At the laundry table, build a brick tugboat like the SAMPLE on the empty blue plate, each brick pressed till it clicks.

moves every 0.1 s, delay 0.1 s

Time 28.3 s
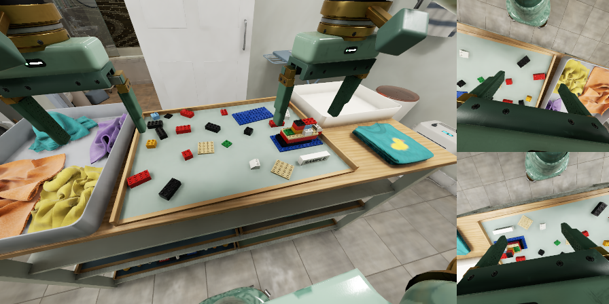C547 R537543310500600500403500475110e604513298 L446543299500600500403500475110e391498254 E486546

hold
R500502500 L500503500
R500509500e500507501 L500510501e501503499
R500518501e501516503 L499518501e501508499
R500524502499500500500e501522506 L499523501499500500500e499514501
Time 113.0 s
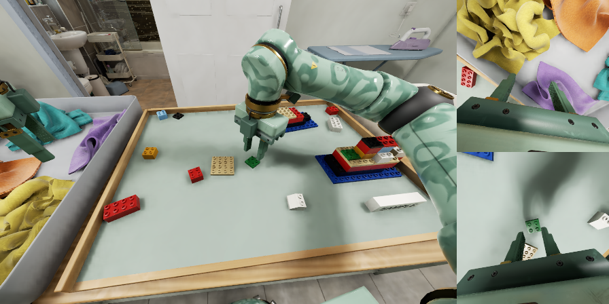C547 R517576319500600500567500426034e586540311 L396563310500600500438500578069e373526244 E486546

hold
hold
R500506499500499500496
R500512499
R501512499
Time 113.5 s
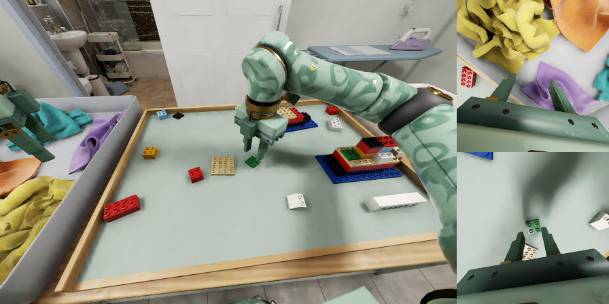C547 R517578319500600500567500426030e586541311 L396563310500600500438500578069e373526244 E486546

R501509499
R500507499
R500507499
R500505499
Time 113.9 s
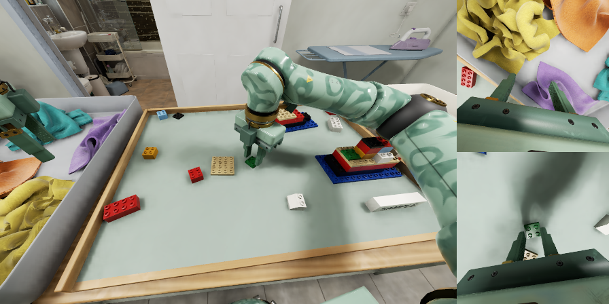C547 R517582318500600500567500426030e587544311 L396563310500600500438500578069e373526244 E486546

R501502500500500500470
hold
R500500500
hold
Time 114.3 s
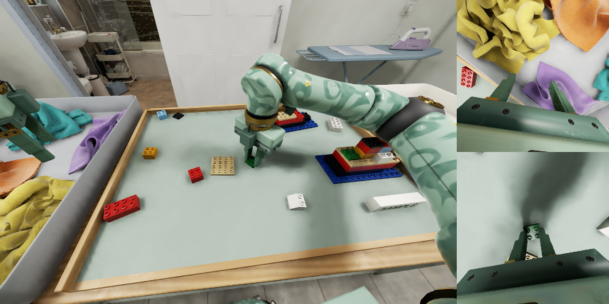C547 R517584318500600500567500426024e587545311 L396563310500600500438500578069e373526244 E486546

R501497500
R504485507500503500500
R510472516500508500500
R519471530500511500500
R527476544500513500500
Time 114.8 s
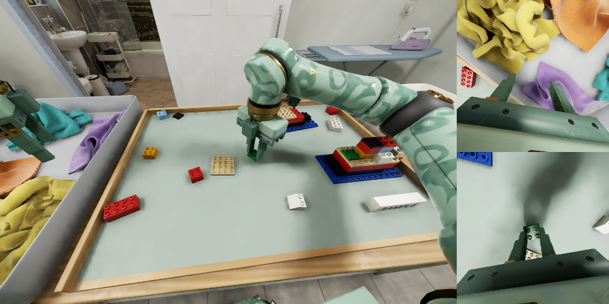C547 R519577322500600500563500422024e588541310 L396563310500600500438500578069e373526244 E486546

R531479550500514500500
R531480551501515499500
R531480550501515499500
R531482549501514500500
